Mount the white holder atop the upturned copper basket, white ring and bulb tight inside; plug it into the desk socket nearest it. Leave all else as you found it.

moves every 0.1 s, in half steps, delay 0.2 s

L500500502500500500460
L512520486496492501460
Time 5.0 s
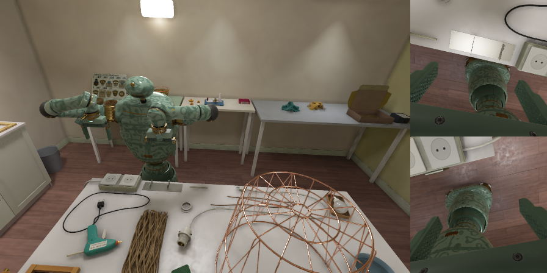C530 R363640474500600500400500503110e296607494 L454639444500600500400500504110e512600485

R500498502 L530550462488478502460
L545570446484470502478
L549576443482468501500
L547570446482470501500
L541564454486472502500
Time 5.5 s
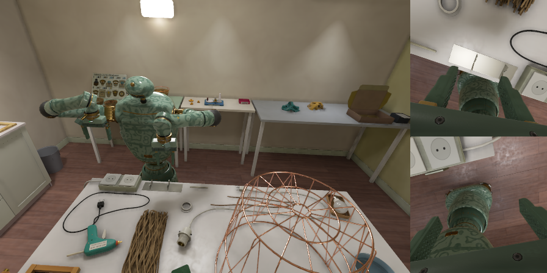C530 R363640474500600500400500503110e296607494 L462652434500599490401498484058e518609485

L536548465494476501500
L532532475500480502500
L534518479506484501500
L538508477510484501500
L545514470514480504500
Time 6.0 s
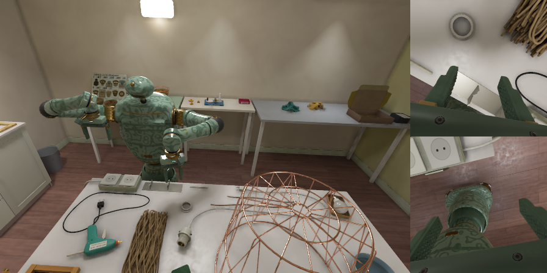C530 R363640474500600500400500503110e296607494 L472664424501599486407496464058e520617485

L554528462514476504500
L552550461512472502500
L541572468510468501500
L525562480506476501500
L511530494502488498500
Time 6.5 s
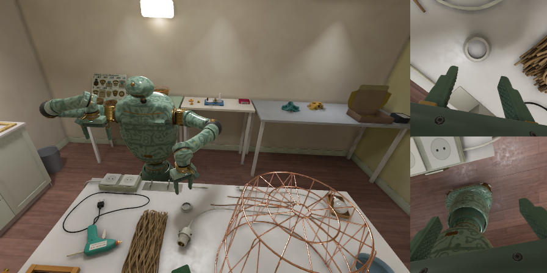C530 R363640474500600500400500503110e296607494 L484675414500600499418499442058e517622481

hold
hold
L500498500
hold
L500504500
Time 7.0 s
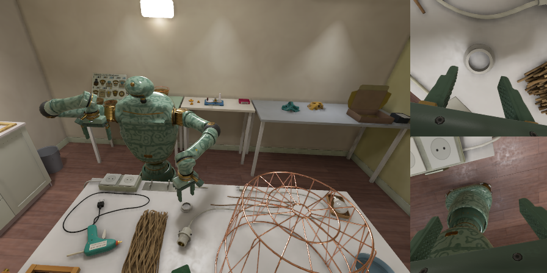C530 R363640474500600500400500503110e296607494 L486679413500600500421500438058e516624480

L498524502
L498544502502500502500
L498548502
L500542502
L500536502
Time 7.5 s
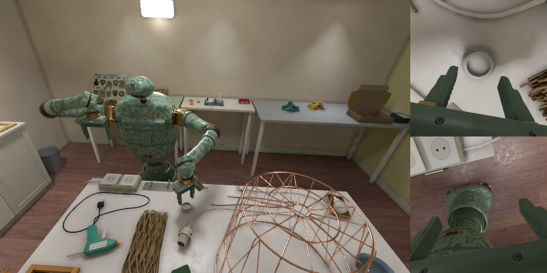C530 R363640474500600500400500503110e296607494 L485687413499600501422500438058e516628479

L500528500
L500520500
L498512502
L500506502
L500504502
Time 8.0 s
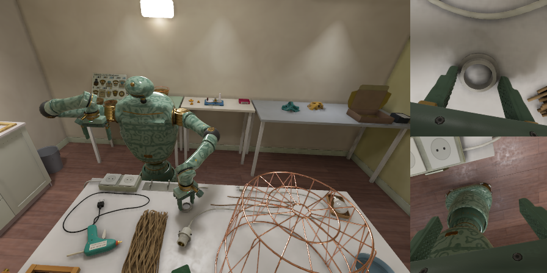C530 R363640474500600500400500503110e296607494 L485694413499600501421500438058e516631479

hold
hold
L500498500500500500486
hold
hold
hold
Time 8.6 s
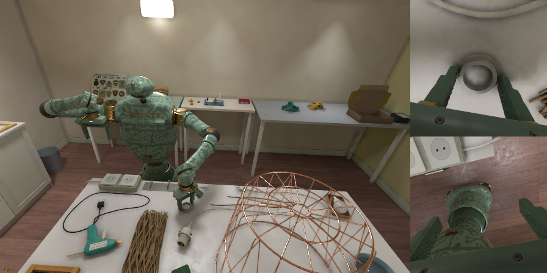C530 R363640474500600500400500503110e296607494 L485695413499600501421500438047e516632479

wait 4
L500498502
hold
hold
L500494502
L500476502
L501458504
L503448509500498500500
L507448521500496500500
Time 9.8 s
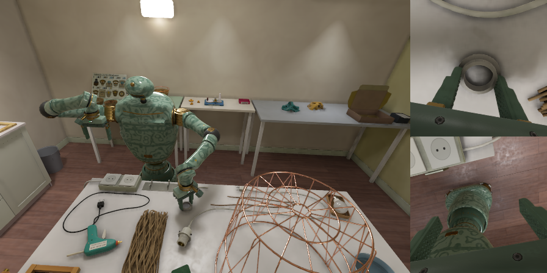C530 R363640474500600500400500503110e296607494 L485691413499600501421500438047e516629479

L517462551500494500500
L526480581500492500500
L534496598500492500500
L533504600500492500500
L532506598502490500500
